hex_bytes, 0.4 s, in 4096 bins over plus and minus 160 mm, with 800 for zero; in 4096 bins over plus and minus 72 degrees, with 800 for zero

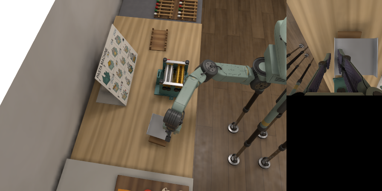R 125 1268 570, 7 98 19, -94 0 34, 20. Base. Camera 1387, -2 85 53, 100 2 0

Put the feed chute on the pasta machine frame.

7FF7FE821800800800D5C800800800
